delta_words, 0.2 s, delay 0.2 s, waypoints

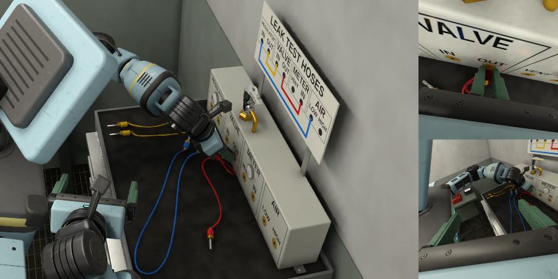R -129 729 664, 1 29 96, 100 5 -2, 110. L 143 1018 1067, 60 78 18, 28 0 -96, 13. Camera 1072, 6 67 74, 100 -9 0

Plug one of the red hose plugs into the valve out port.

R left 2 near 1 L left 1 up 1 near 1 tipaway 0 open 15
